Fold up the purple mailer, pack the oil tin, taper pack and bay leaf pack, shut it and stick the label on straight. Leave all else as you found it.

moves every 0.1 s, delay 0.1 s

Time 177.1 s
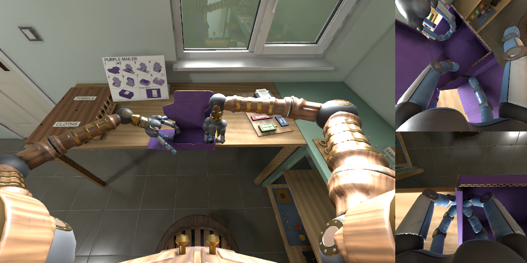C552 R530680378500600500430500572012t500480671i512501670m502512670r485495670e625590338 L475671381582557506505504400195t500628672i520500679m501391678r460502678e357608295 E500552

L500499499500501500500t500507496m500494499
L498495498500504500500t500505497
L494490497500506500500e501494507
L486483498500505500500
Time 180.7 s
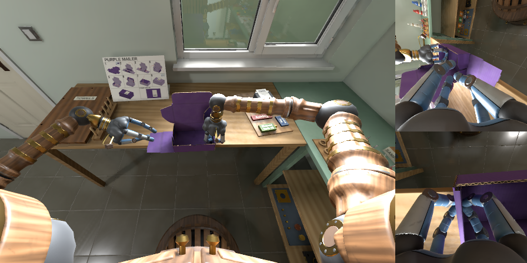C552 R530680378499600500430499572012t500481671i513501670m504512670r487495670e625590338 L444651358582557499466547419004t500481667i530495688m500457691r466497690e345606263 E500552

Rm495481485 Lt500498499i495501496m500511495r504500497
Lt500507505i493503482m500513482r506502483
Rt500512493i481497486m495482486 Lt500515510i500504461m501510459r504503461
Rm494482486 Lt500523515i506504452m501496449r493503451
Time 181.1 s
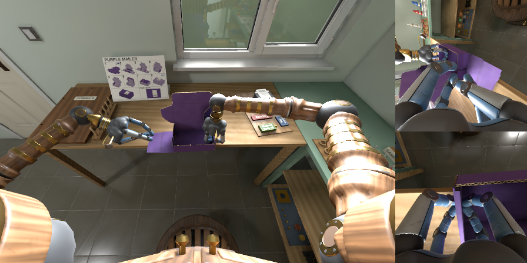C552 R530680378499600500430499572012t500481671i513501670m504512670r487495670e625590338 L444651358582557499466547419000t500476664i520498668m499469676r479499670e345606263 E500552

Ri481497485 Lt500521514i513502468m501497457r487501463
Ri481496485m494483486 Lt500521514i510501487
Lt500505501i506500497m500496493r495500494
Rt500511494r513503492 Lt500505502i503500496m500498498
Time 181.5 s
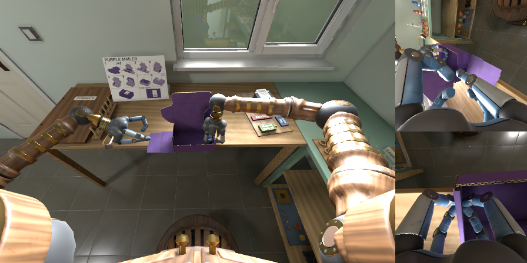C552 R530680378500600500430500572012t500481671i513501670m503512669r487495670e625590338 L444651358582557499466547419010t500495676i532500636m500466634r466500633e345606263 E500552

L501500499501500500500i502500496m500500498
R501502500500502500500m495482487 L503503500506503502500
R501502501500503500500i480497485 L505507501513507504500
R501502502500504499500m495481487 L507512503521511505500e503508502
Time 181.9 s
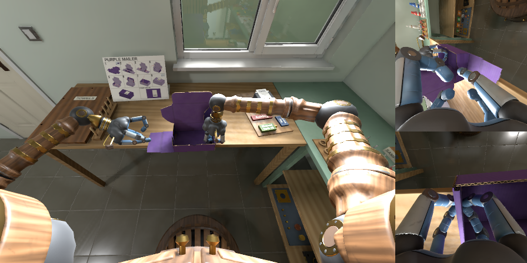C552 R530680378499600500432500573012t500481671i513501670m504512669r487495670e625590338 L445653358580560500460554426015t500501679i534500632m500466632r466500632e345607263 E500552

R501503502500504499500i479498485m496481487r512503492 L509516504527513507500e504511499
R501505501 L509518504529514508500e506515496
R502507500 L509518504530515508500e507516494
L509518504530514508500e507517492
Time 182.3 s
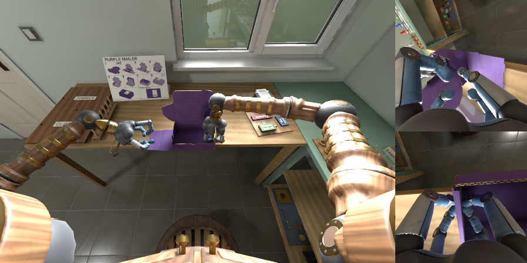C552 R530680379500600500434500575012t500481671i513501670m504512669r487495669e624590339 L448661361575566510441573466015t500501679i534500632m500466632r466500632e348613261 E500552

Rt500512493i480499486m496480487r517505488 L509518504528513508500e507517490
L508514503523511506500e506514492
L505509502516508505500e504510493
L503504501509504503500e503505497
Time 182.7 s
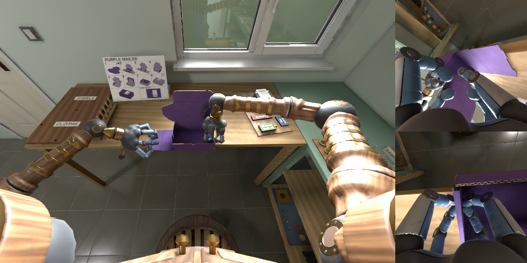C552 R530680379500600500434500575012t500481671i513501670m504512669r487495669e624590339 L451667363571567521431572503015t500501679i534500632m500466632r466500632e350620257 E500552

hold
L501500499
hold
L502500500499499501500
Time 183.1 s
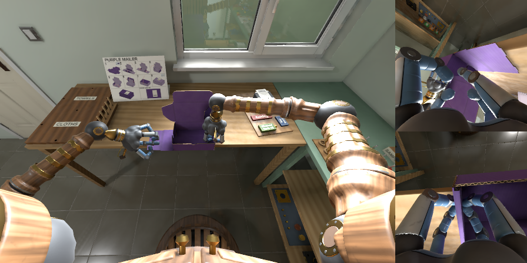C552 R530680379500600500434500575012t500481671i513501670m504512669r487495669e624591339 L451668363571567522431572506015t500501679i534500632m500466632r466500632e350620256 E500552

L510501504496497504500
L521501508492495507500
L531502512489494511500e512503551
L537503515488494514500e527518560
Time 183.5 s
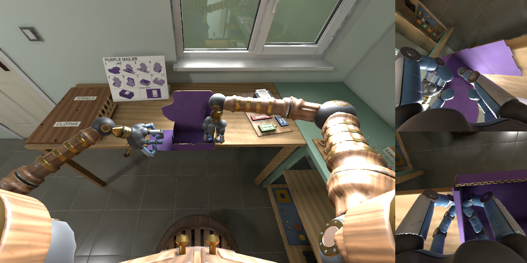C552 R530680379500600500434500575012t500481671i513501670m504512669r487495669e625590339 L459669367562576518424564494015t500500679i534500632m500466632r466500632e352618271 E500552

L536501516491497514500e527506564
L532499514495503514500e521486564
L529498507500512515500
L529498500504518515500
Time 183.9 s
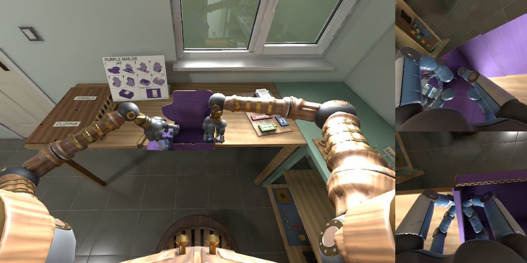C552 R530680379500600500434500575012t500481671i513501670m504512669r487495669e624590338 L472670372545589509411545494015t500501679i534500632m500466632r466500632e362615298 E500552

L527498492505519511500t500499500
L524499485505518506500
L520499482504514502500
L515499482502509500500t500500499
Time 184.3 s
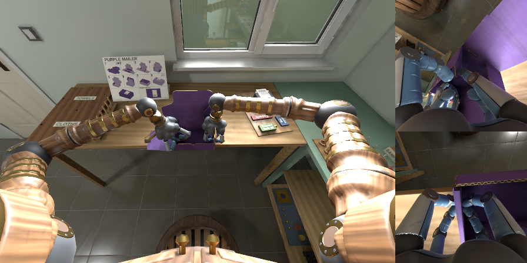C552 R530680379500600500434500575012t500481671i513501670m504512669r487495669e624590338 L482670366536593505408535521015t500501679i534500632m500466632r466500632e367609310 E500552

L508500489501505499500t500501500
L503500496t500499499
hold
hold
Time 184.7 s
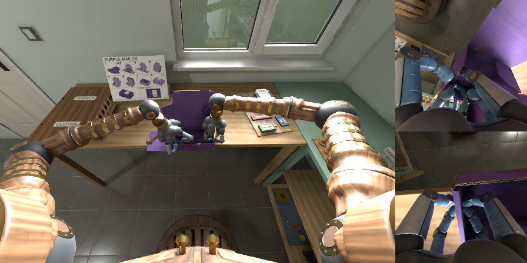C552 R530680379500600500434500575012t500481671i513501670m504512669r488495669e624590338 L484670364537593504410535525016t500502679i534500632m500466632r466500632e368610310 E500552

L501497498t500497499
L500493497500498499500
L497481500500497498500t500496498
L493470503500496497500t500497498e491488497
Ri479499486r516505488 L485470503501494495500
